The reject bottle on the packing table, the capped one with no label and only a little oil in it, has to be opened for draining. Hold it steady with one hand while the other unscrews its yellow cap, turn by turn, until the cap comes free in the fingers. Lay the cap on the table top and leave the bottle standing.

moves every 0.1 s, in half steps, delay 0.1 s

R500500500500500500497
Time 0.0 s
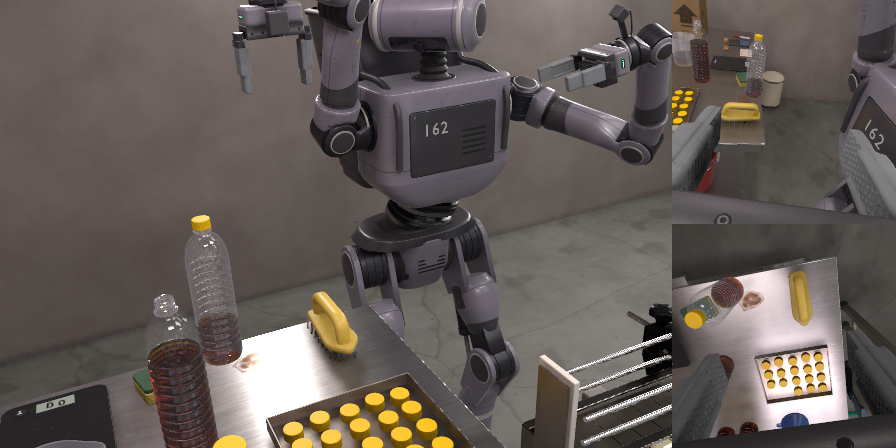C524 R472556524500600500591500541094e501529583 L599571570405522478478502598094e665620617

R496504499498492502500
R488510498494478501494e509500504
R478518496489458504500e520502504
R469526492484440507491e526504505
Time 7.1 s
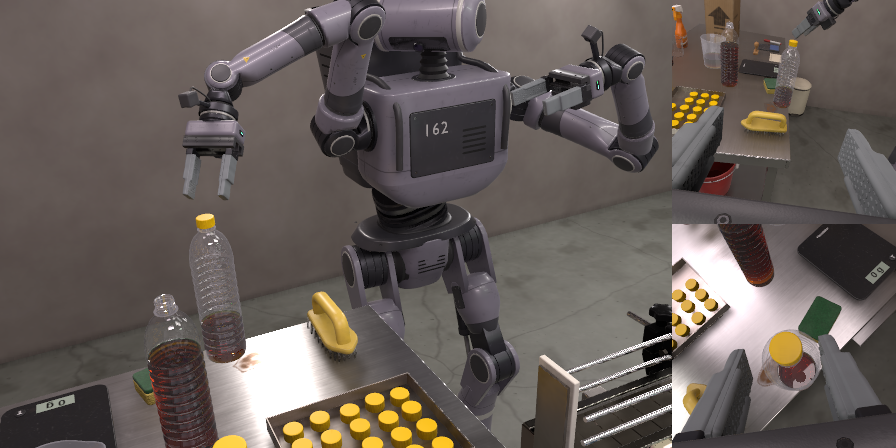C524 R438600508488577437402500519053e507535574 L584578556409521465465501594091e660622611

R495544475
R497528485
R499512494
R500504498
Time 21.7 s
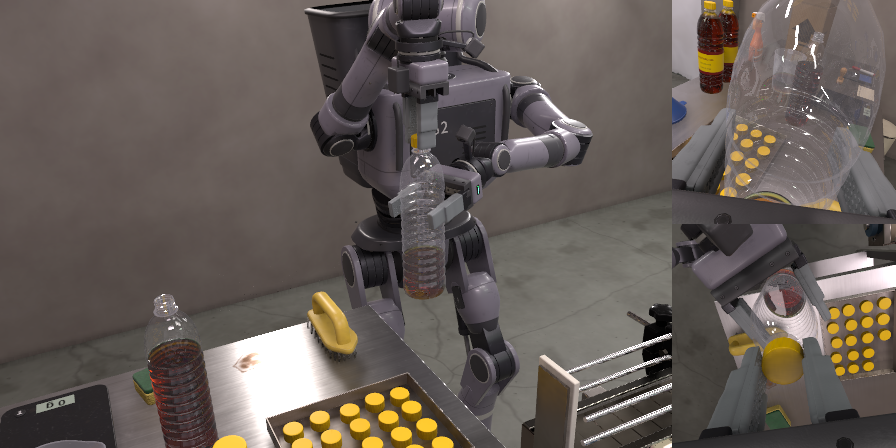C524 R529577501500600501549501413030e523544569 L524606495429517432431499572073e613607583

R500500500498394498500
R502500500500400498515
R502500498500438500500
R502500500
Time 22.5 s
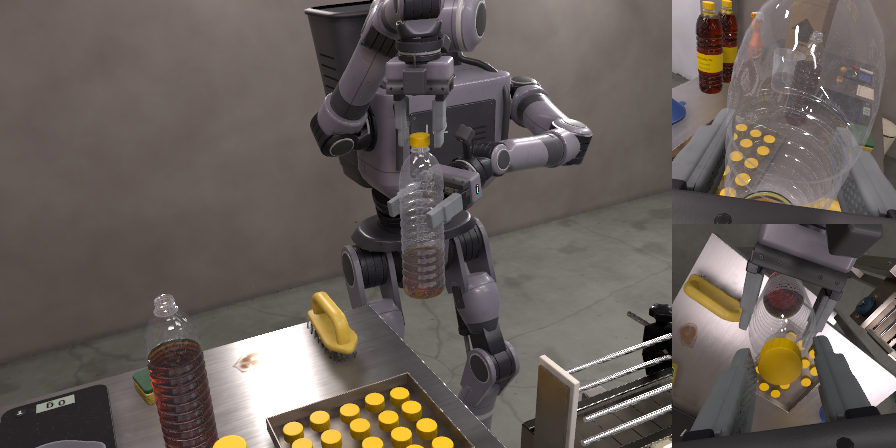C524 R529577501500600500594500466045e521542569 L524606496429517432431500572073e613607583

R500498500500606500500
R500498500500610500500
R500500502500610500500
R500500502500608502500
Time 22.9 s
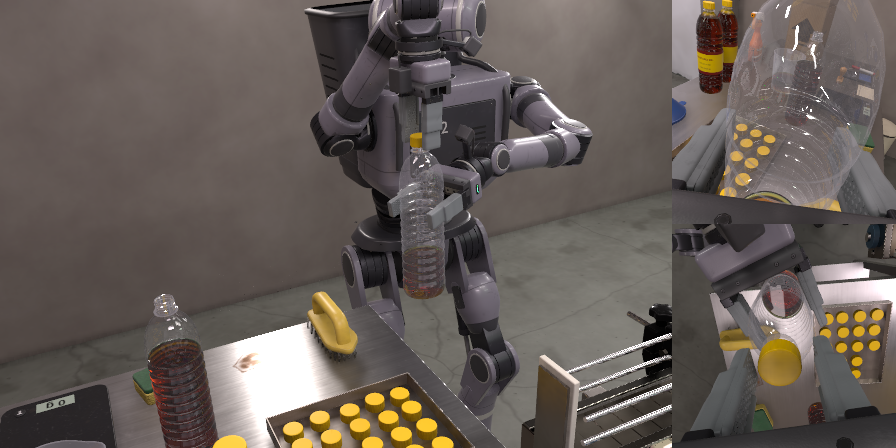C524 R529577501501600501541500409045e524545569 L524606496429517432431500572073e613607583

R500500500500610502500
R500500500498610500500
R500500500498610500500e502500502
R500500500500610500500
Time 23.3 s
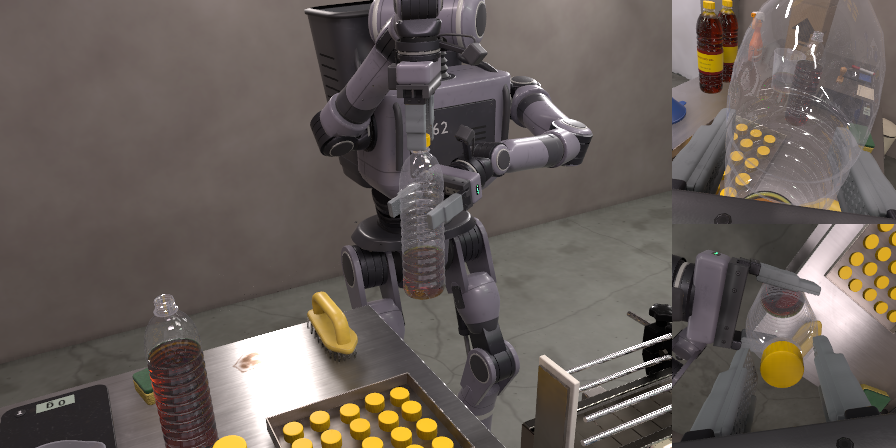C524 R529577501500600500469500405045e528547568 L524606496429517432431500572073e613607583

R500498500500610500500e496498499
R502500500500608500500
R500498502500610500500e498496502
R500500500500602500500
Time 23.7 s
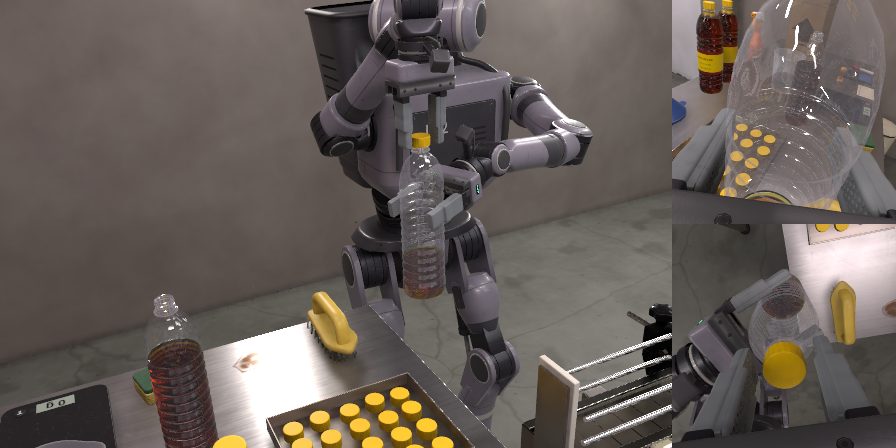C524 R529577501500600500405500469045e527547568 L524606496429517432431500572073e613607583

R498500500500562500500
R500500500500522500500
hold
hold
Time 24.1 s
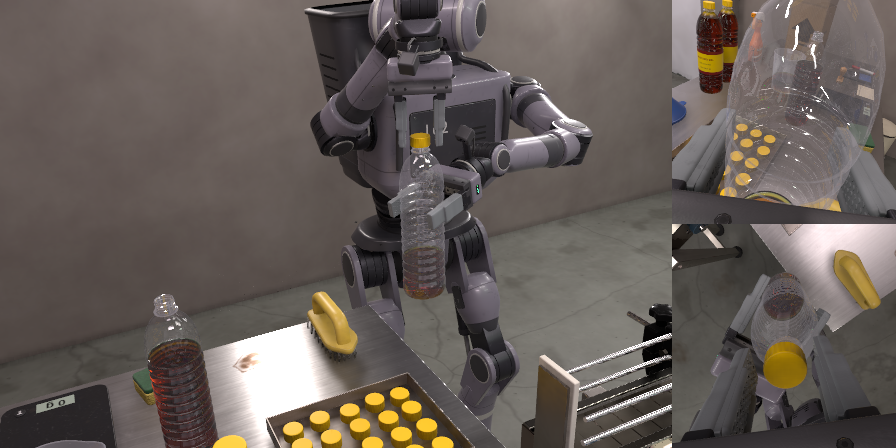C524 R529577501500600500400500507045e528547568 L524606496429517432431500572073e613607583

hold
R499502504e497494506
R499502506500500500460e496490509
R499500506500498500460e497494506
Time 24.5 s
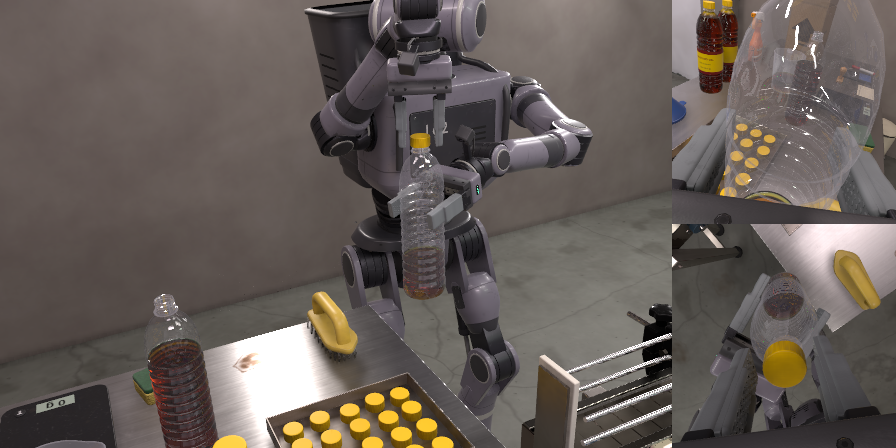C524 R529577501500600500400500507045e527547569 L524606496429517432431500572073e613607583

R500500502500494500460e498498502
R502500500500490500500
R502498500500488500466
R500500502500478500500
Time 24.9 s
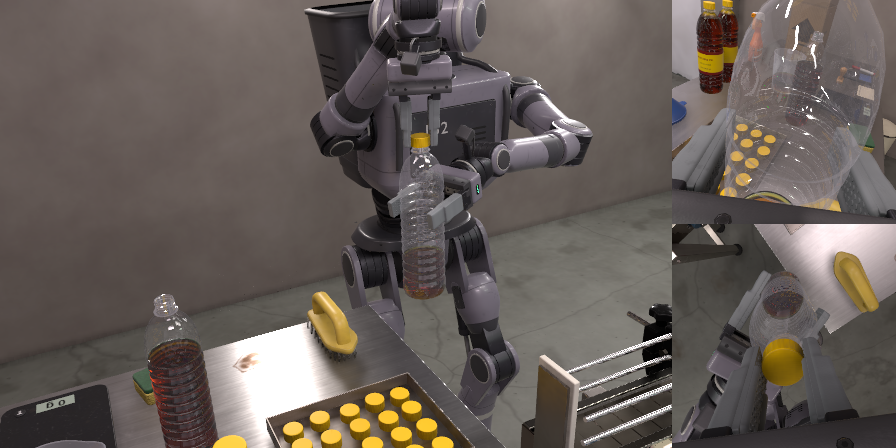C524 R529577501500600500400500502030e527546570 L524606496429517432431500572073e613607583

R500500502500466500500
R500500500500450500500
R500500500500432500500
R500500500500412500500
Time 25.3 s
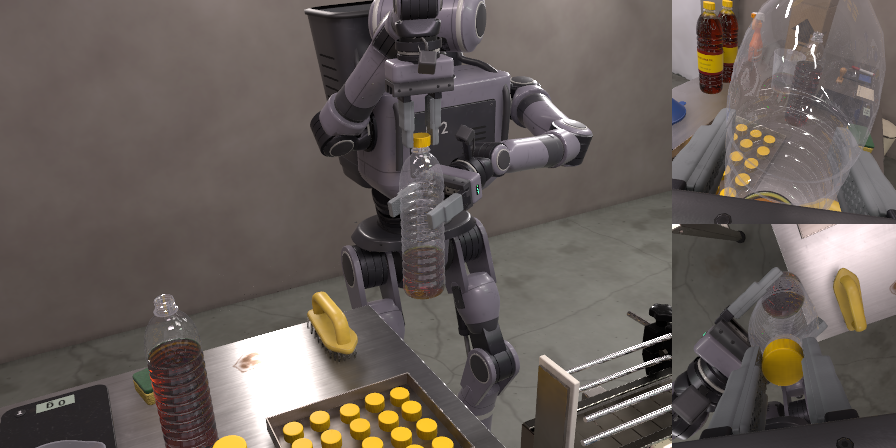C524 R529577501500600500405500470030e526545570 L524606496429517432431500572073e613607583

R500500502502398500500
R502498502502392500500
R502500502500390500500
R500500502500390500500e500498500
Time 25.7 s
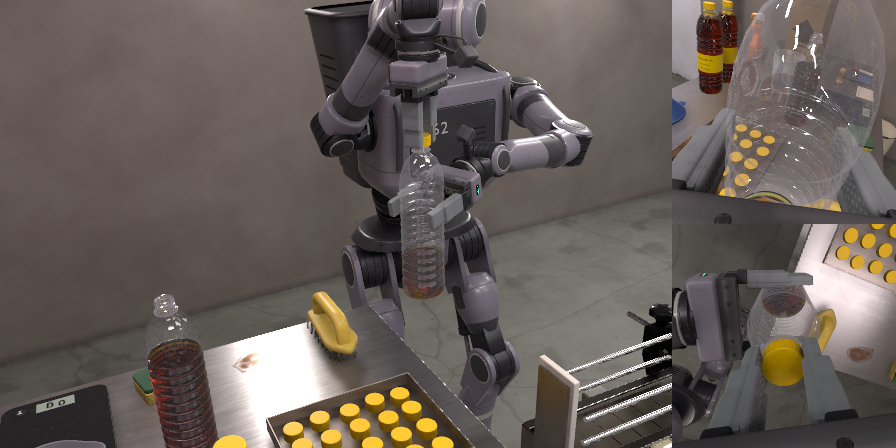C524 R529577501500600500452500412030e524544570 L524606496429517432431499572073e613607583

R500498502502392500500
R502498500502390500500e501504496
R500498502502390500500
R500496502502390500500e498502498
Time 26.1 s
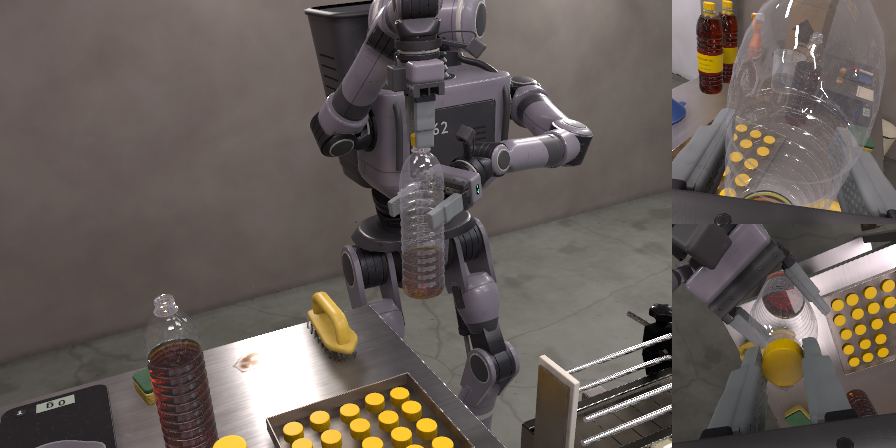C524 R529577501501600500533500406030e523543570 L524606496429517432431500572073e613607583

R500496502500390500500
R500496502500390500500
R500496502500398500500
R500498500500438500500
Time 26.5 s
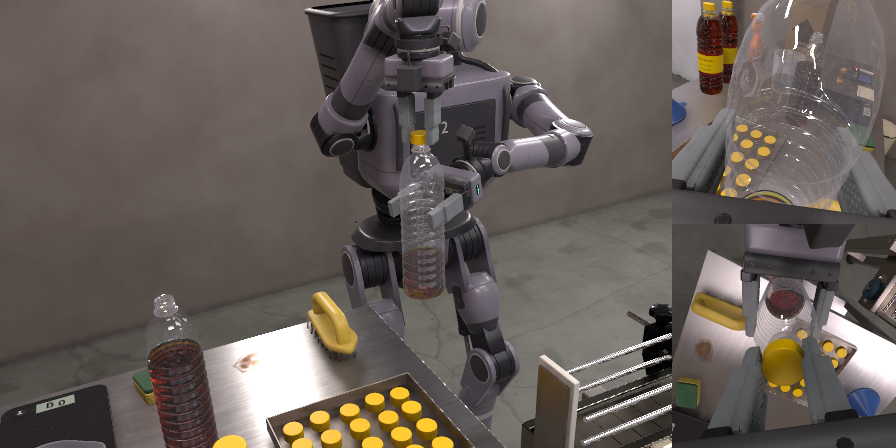C524 R529576502501600500592499460030e522542570 L524606496429517432431500572073e613607583

R502500500500478500500
hold
hold
R500484500
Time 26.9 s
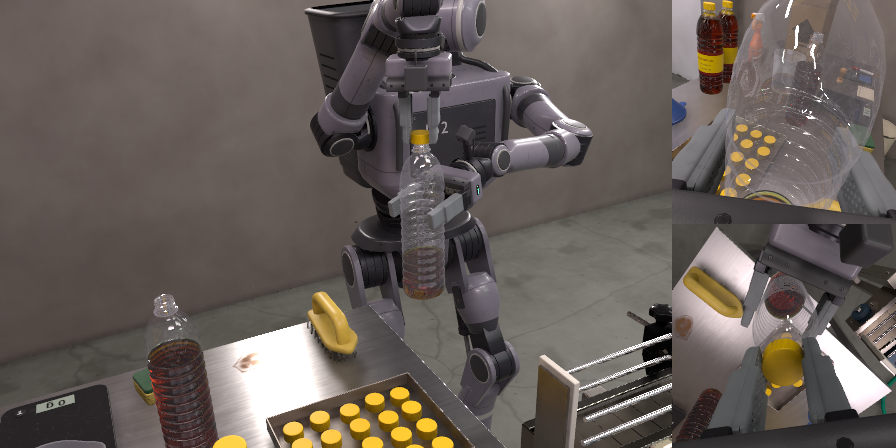C524 R529576501500600500598500478030e521542570 L524606496429517432431500572073e613607583

R494470499500502500500
R469468490500512500500e484508477
R443474481500524500500
R421492475500536500500
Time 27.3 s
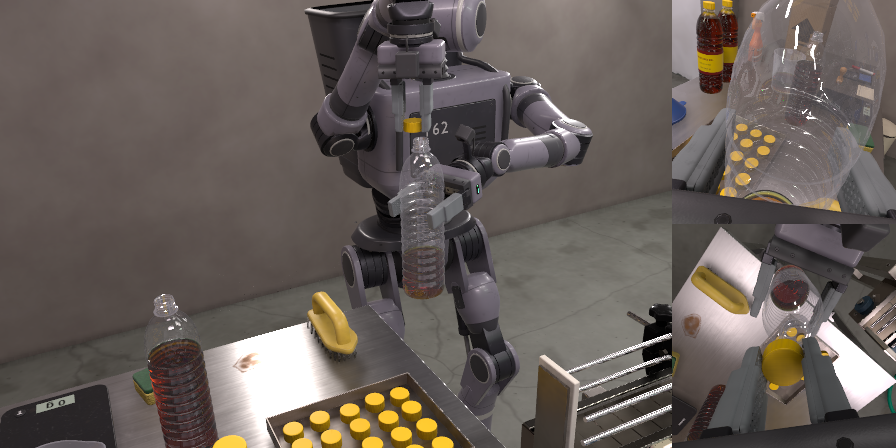C524 R524570500500600500596500472030e519542567 L524606496429517432431500572073e613607583

R406506470500546500500
R400510469500550500500
R398510469500548502500
R400514469500548502500
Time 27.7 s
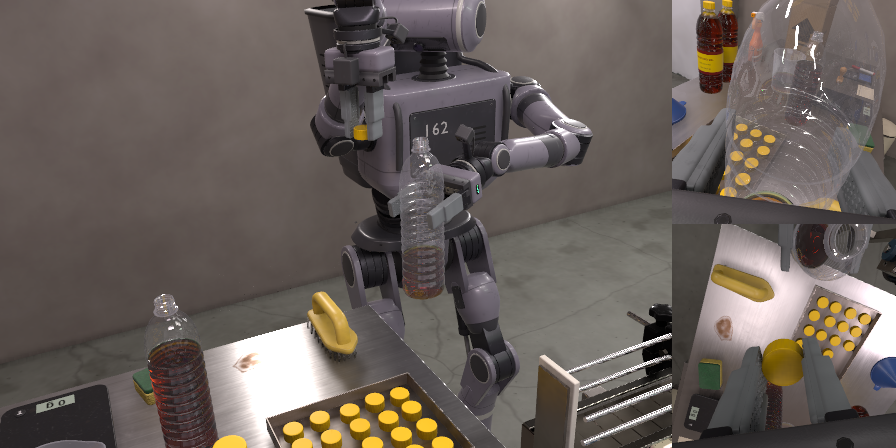C524 R504571494501600500581500441030e510544561 L524606496429517432431500572073e613607583

R402518469500548500500
R404526470500550500500
R408536470500548502500
R413550474500548502500
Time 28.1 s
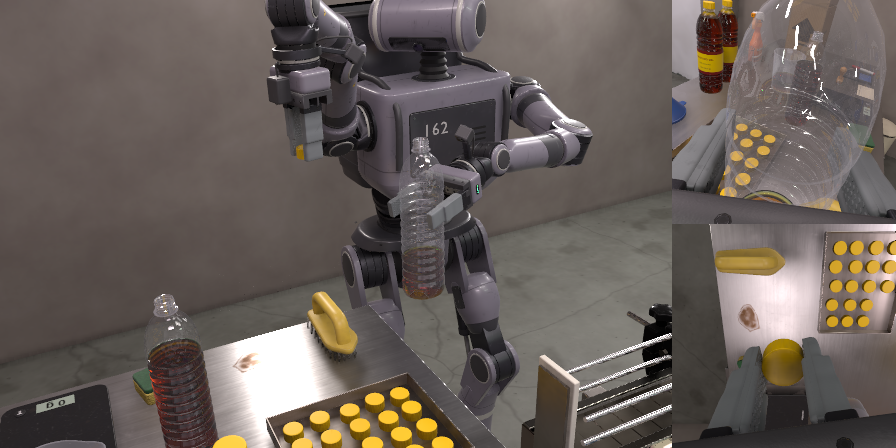C524 R482576487500600501553500415030e497549552 L524606496429518432431500572073e613607583

R421562477500548500500
R433574479498548500500
R446586484498548502500
R459594488500550502500
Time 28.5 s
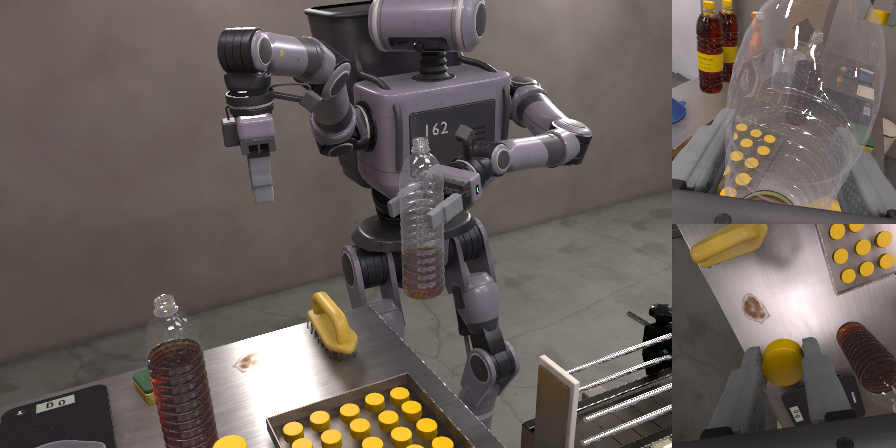C524 R467589482501600500523500403030e489555547 L524606496429518432431500572073e613607583

R471598492500548502500e510514490
R482602497500548502500
R494600499498548500500
R498602500498550500500
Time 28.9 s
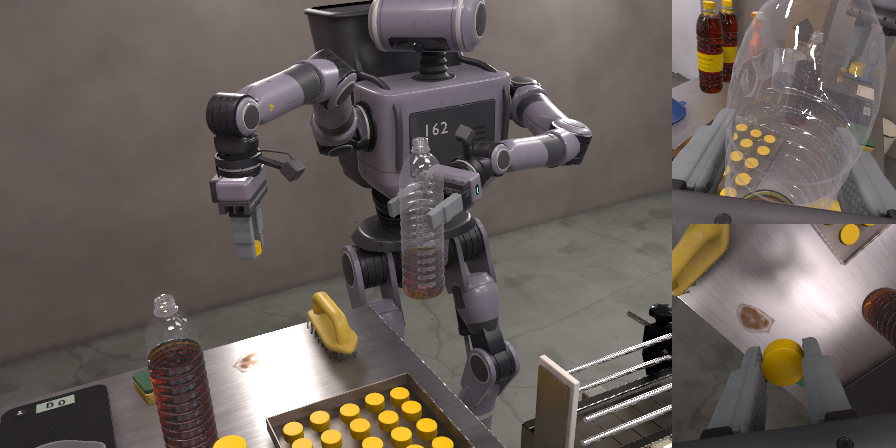C524 R460614480500600500481500402030e492558544 L524606496429517432431500572073e613607583

R498604502500548500500
R500604502500548502500
R500604502500548502500
R500604502500548500500
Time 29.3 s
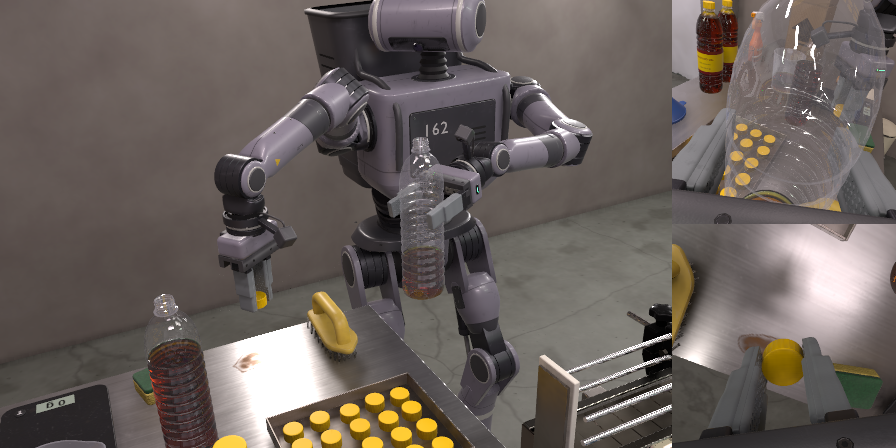C524 R460637480500600500446500416030e497566540 L524606496429517432431500572073e613607583

R500606500498548500500
R500604500498544500500
R500600502500536500500
R500576502500520500500
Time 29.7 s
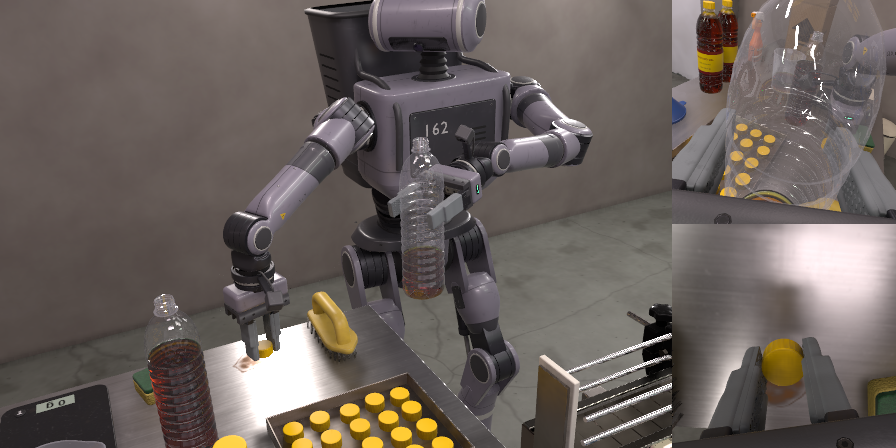C524 R460660480500600500420501440030e499578536 L524606496429517432431500572073e613607583

R500554500
R502538500
R500530500
R500522500
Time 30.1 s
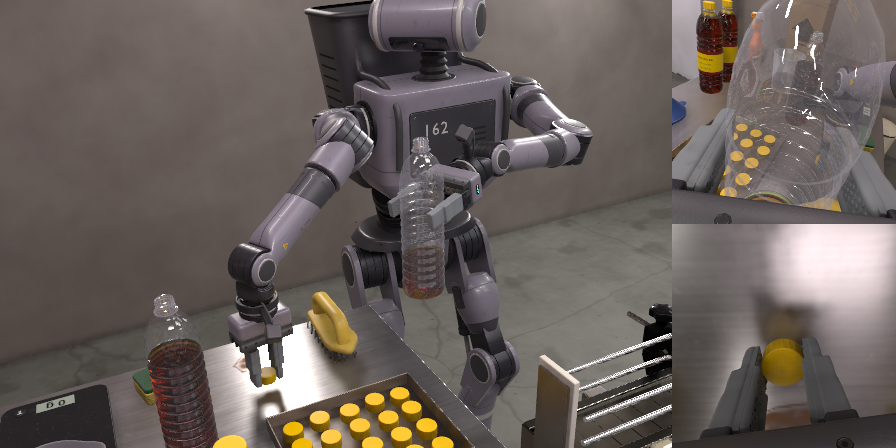C524 R460672480500600500417501444030e498587534 L524606496429517432431500572073e613607583

R500516500
hold
hold
hold
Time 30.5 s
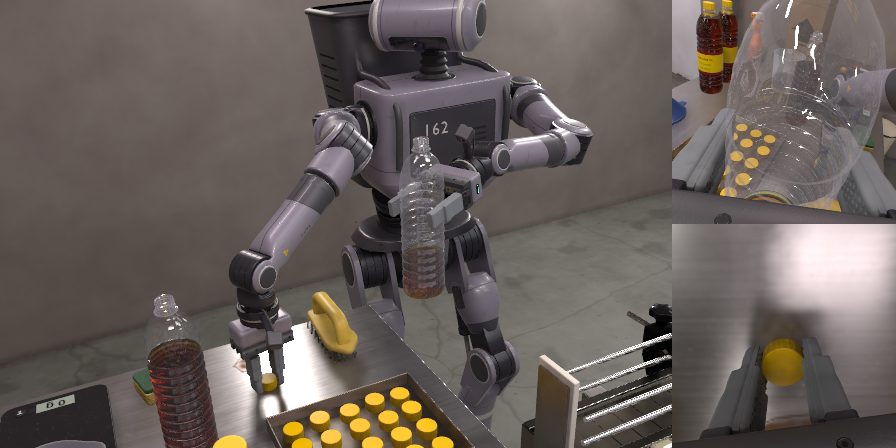C524 R460675480501600500417500444030e497589533 L524606496429517432431500572073e613607583

R500504500500500500512
hold
hold
hold
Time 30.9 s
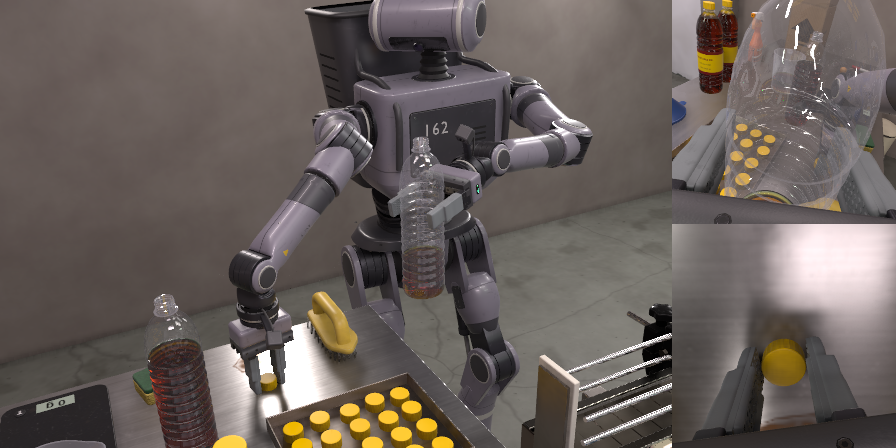C524 R460675480501600500417500444042e497589533 L524606496429517432431500572073e613607583

R500492502
R500474502
R500442500
R502410498
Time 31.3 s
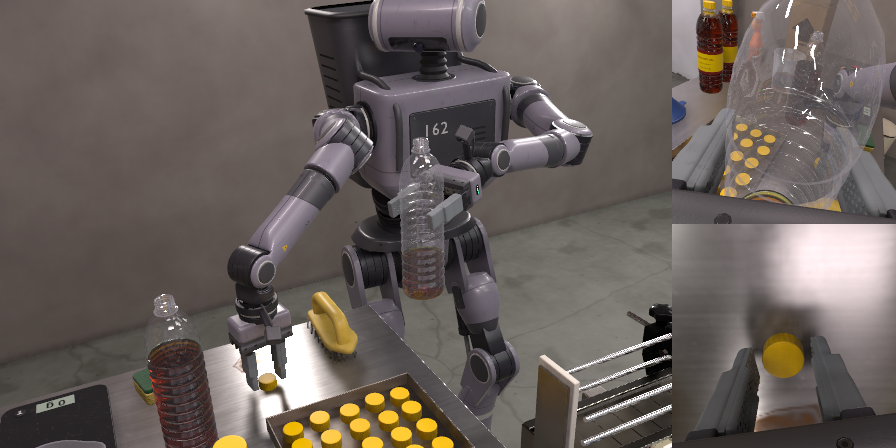C524 R460673480501600500417501444042e498587533 L524607496429517432431500572073e613607583

R506394501498498498500
R512390502495496493500
R515390505494492489500e496424530
R519392506490490486500
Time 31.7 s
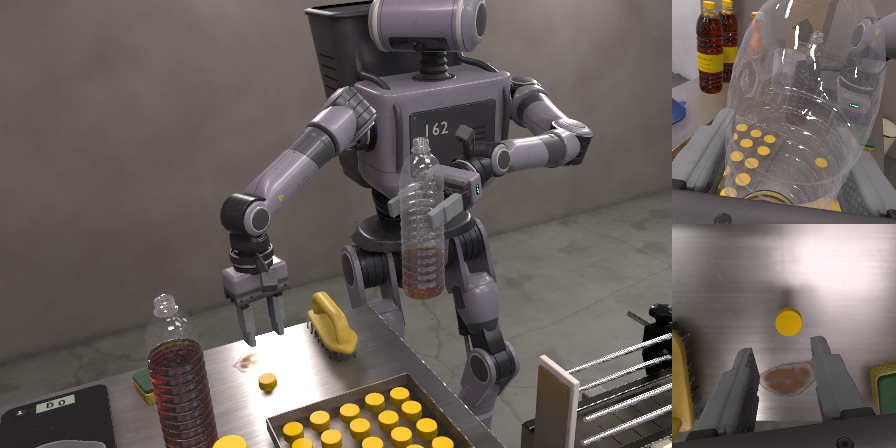C524 R462648480504600497418502442042e500574537 L524606496429517432431500572073e613607583

R522394504491490484500
R522394504490490486500
R522392504488488486500
R521392506488488486500
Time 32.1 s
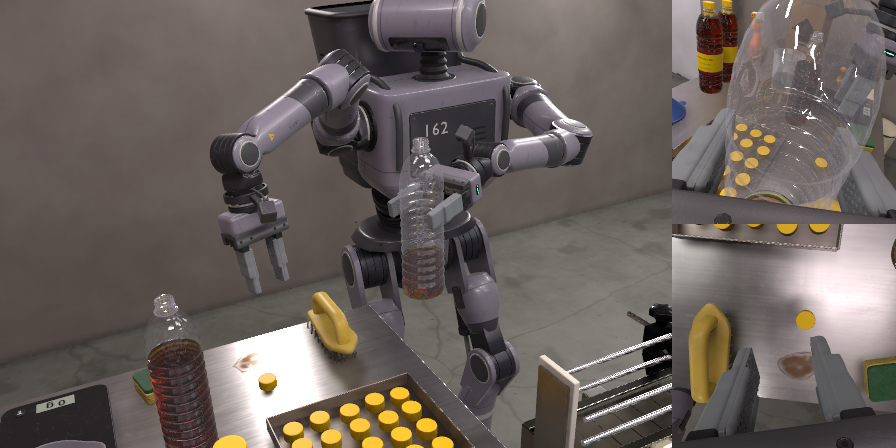C524 R466623481515598490424505435042e498559545 L524606496429517432431500572073e613607583

R522392504488490486500
R522394504488490486500
R523392506488490486500
R527394507488490486500
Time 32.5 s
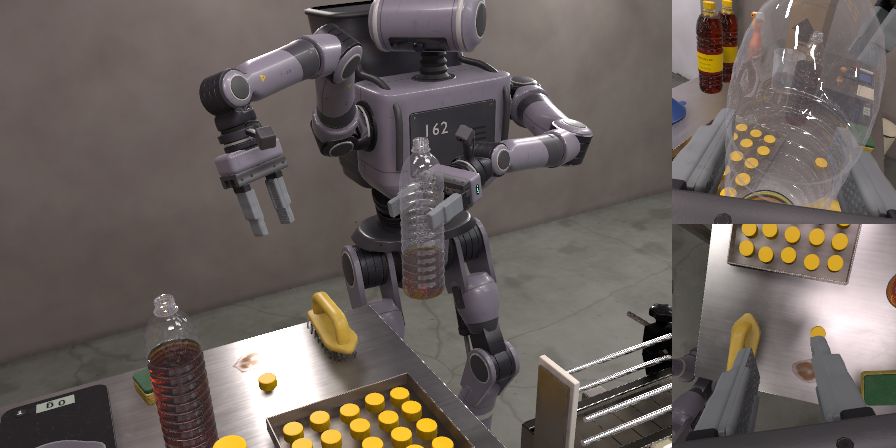C524 R471599483527595483430507429042e495548552 L524606496429517432431500572073e613607583

R535396511486490485500
R544400514486490487500
R557408521486490487500
R570420527486490487500e517464550
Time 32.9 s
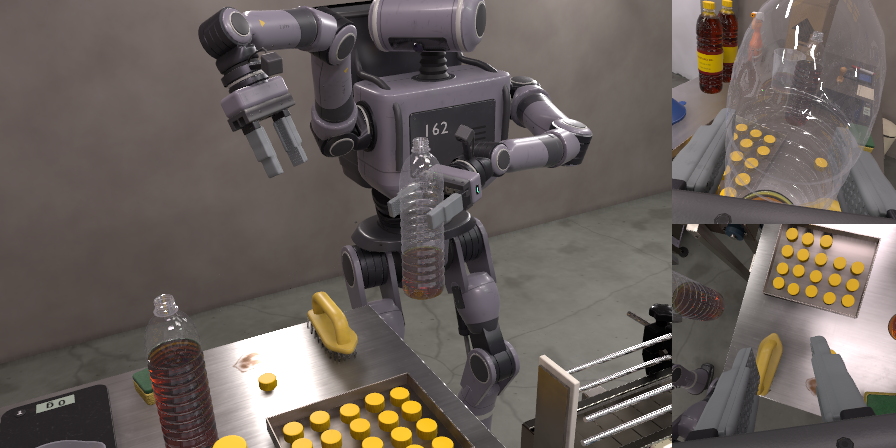C524 R479576486538589476437506423042e493541560 L524606496429517432431500572073e613607583

R583436534486490487500
R592454540486490487500e556472559
R596472542486492487500e572482558
R598484543484492487500
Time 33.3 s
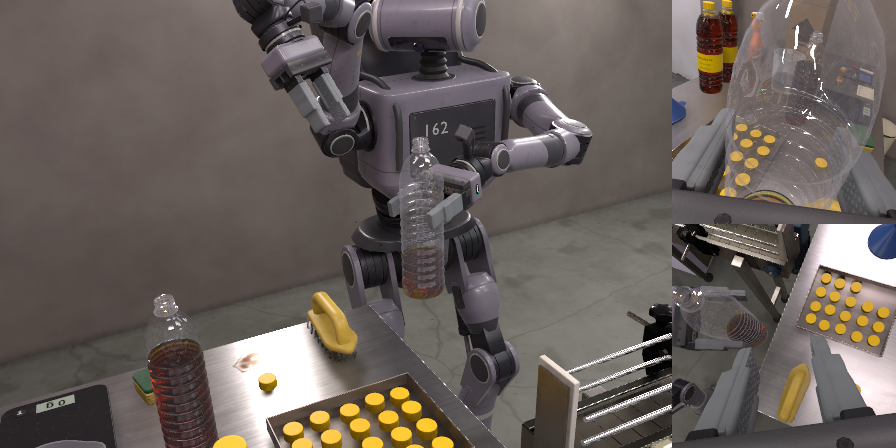C524 R498564494548582470443503418042e501534572 L524606496429517432431500572073e613607583

R600498541488492490500
R599512537495496495500
R587530524498500500497
R570550507500500500500e545512523
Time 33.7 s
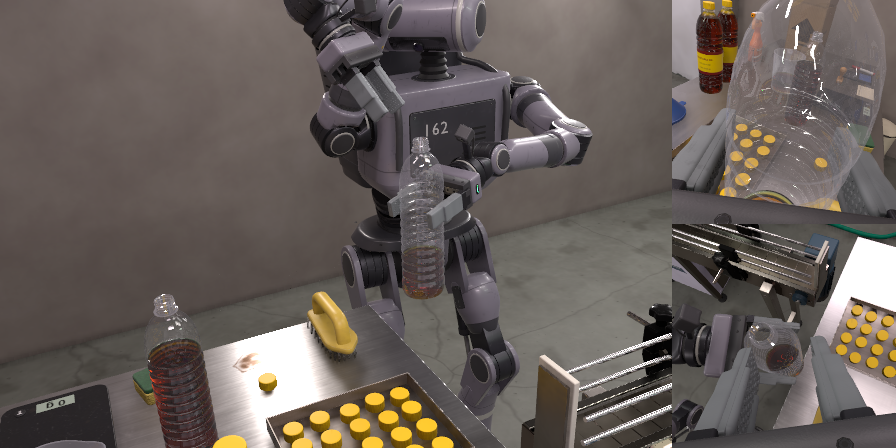C524 R520565502554577466447500415042e517533585 L524606496429517432431500572073e613607583

R546554494e515506507
R527544489
R514528490500500500497e501502496
R511518496
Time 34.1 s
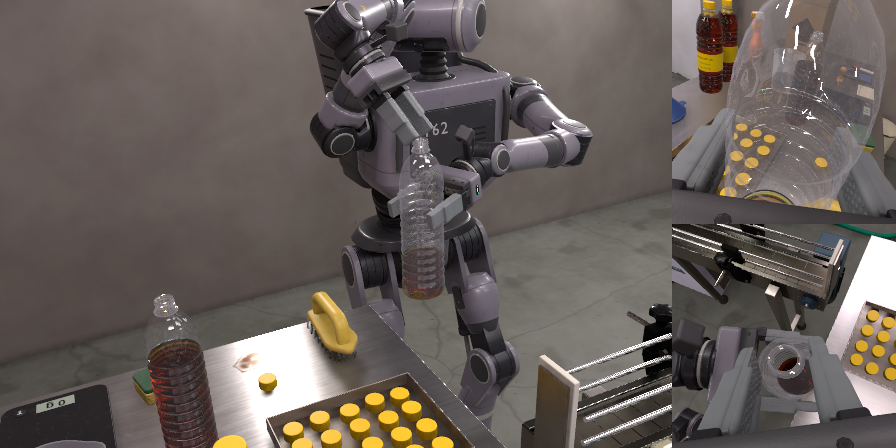C524 R529574501555577466447500415039e523535588 L524607496429518432431500572073e613607583

R504510499500500500497
R502506498
R502504498500500500497
hold
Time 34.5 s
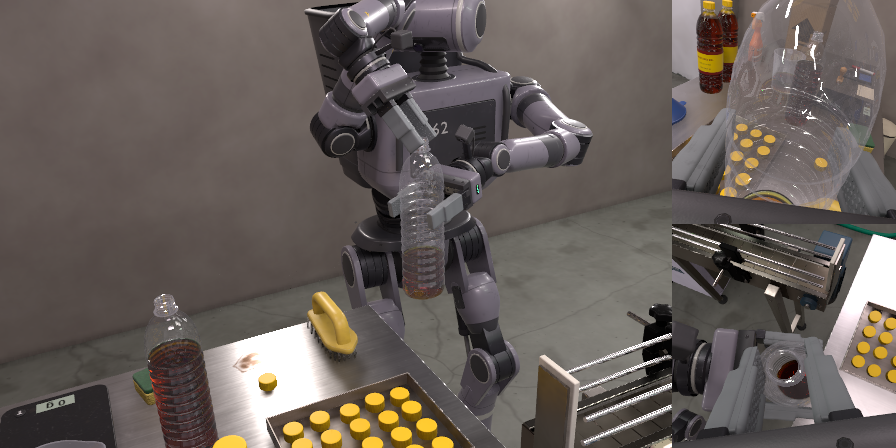C524 R531577500554577466447500415030e523535588 L524606496429517432431500572073e613607583

R500500500500500500497
R500500500
R500500500500500500497
hold
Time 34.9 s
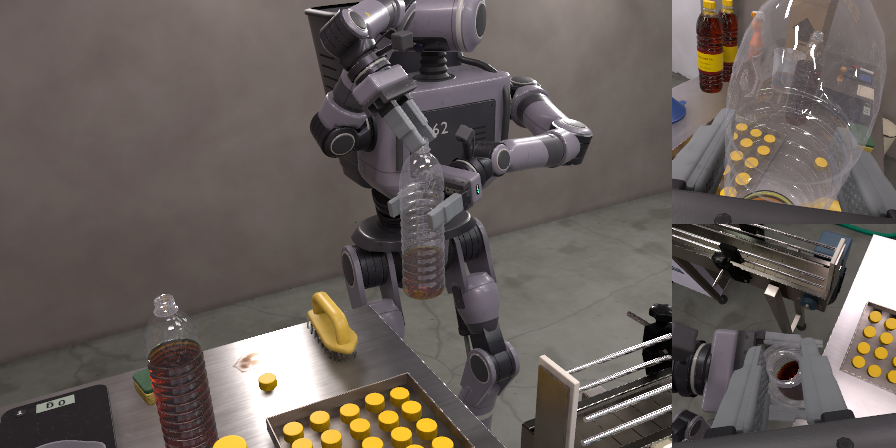C524 R531577500555577466447500415026e523535588 L524606496429518432431500572073e613607583

R500500500500500500497 L500498500500500500520
hold
hold
hold
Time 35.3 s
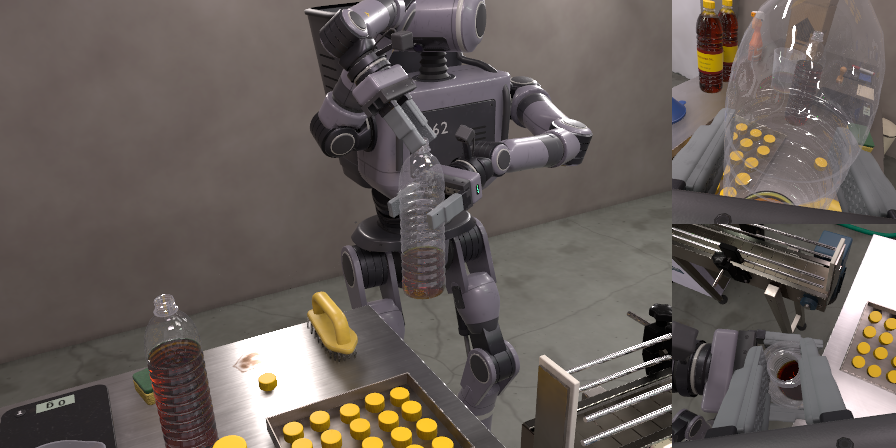C524 R531577500555577466447500415026e523535587 L524606496429518432431500572074e613607583

hold
hold
hold
hold
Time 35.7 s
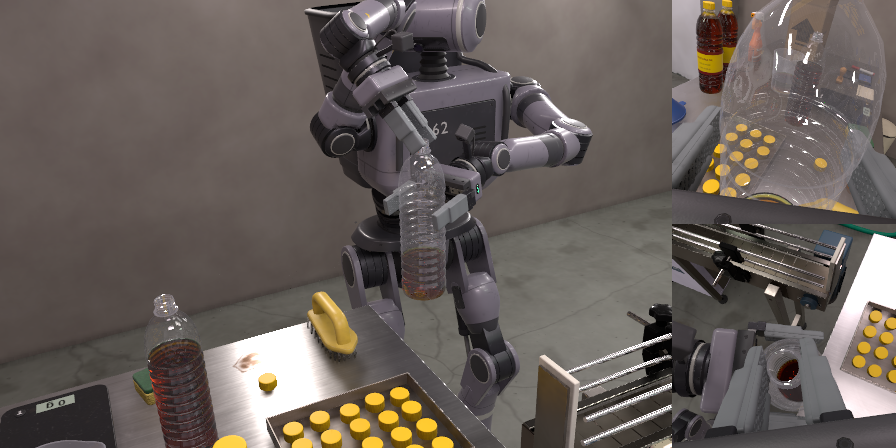C524 R531578500554577466447501415026e523535587 L524606496429517432431500572094e613607583

R496496499 L503500505
R488496490 L512498512
R472496478 L523494521
R453498467500502500500 L537492531
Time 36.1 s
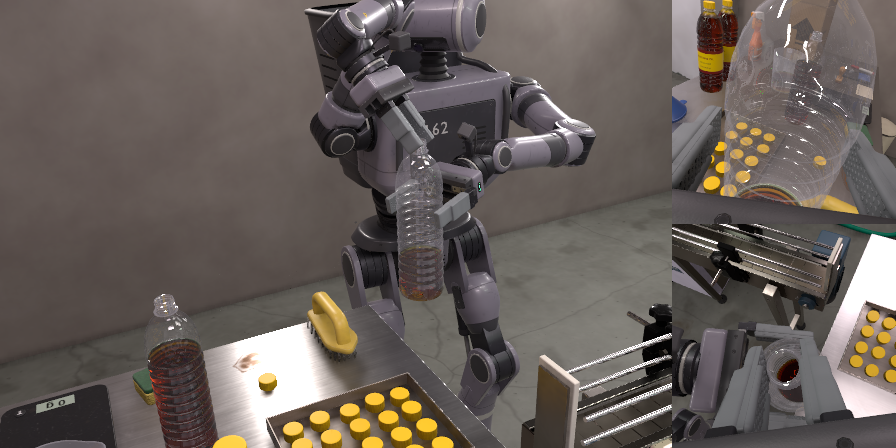C524 R529577499554577466447500415026e523535586 L525606498429518432431500572094e615607584

R436496463502508500500 L547488543
R422496471504520503500 L550486548
R414498482505532505500 L550486548
R411500496505536505500 L550488548498500500500e561506524
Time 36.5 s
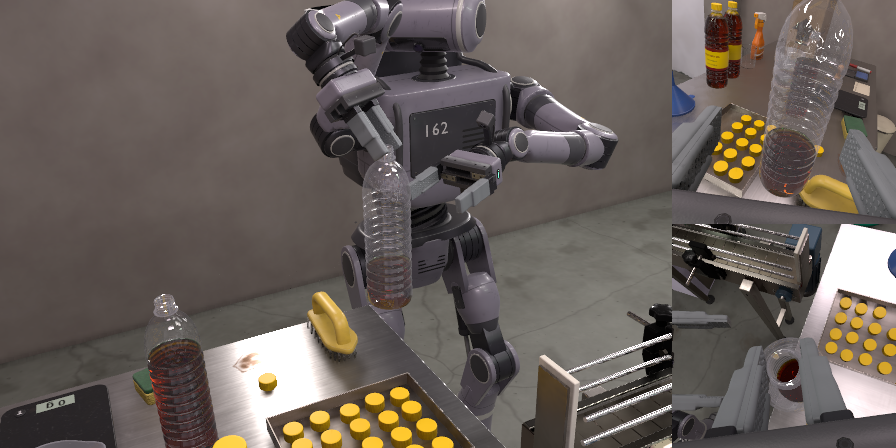C524 R514577491549579463438501422026e516535579 L535603507429518432431500572094e627611587

R412500504505536505500 L547488543
R413500510503534505500 L535492533
R411502510503536505500 L520494522
R411500510504536503500 L508498510
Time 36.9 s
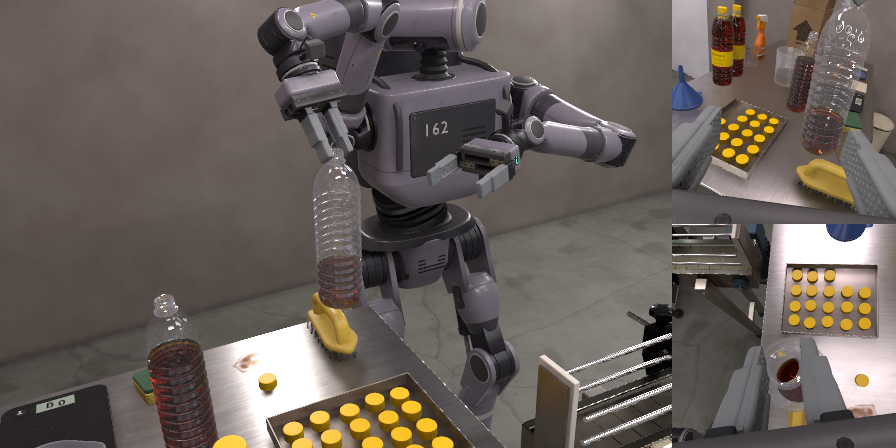C524 R494578492535582454419501441027e514535578 L544601515429517432431501572094e639612592

R413500510502536502500e486496499
R413500510500536502500 L500500500
R410498512500536502500
R412500512500534502500
